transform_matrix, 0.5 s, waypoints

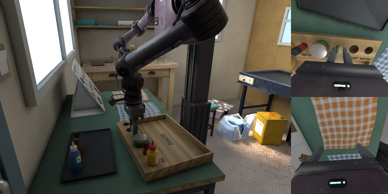R 271 -263 100, 0 0 -100, -100 5 0, 110. L 334 277 68, 0 0 -100, 13 -99 0, 23. Base. Camera 467 934 460, -25 -90 -35, -96 27 0
right matrix: -0.055 -0.999 0.000 0.271 -0.999 0.055 0.002 -0.263 -0.002 0.000 -1.000 0.100; gripper: 0.110
left matrix: 0.992 0.126 0.001 0.334 0.126 -0.992 -0.001 0.277 0.001 0.001 -1.000 0.068; gripper: 0.023
base: 0.000 0.000 0.000

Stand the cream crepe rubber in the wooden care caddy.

left matrix: 0.992 0.124 0.003 0.334 0.124 -0.992 -0.002 0.277 0.003 0.002 -1.000 0.064; gripper: 0.038
base: 0.001 0.000 0.000
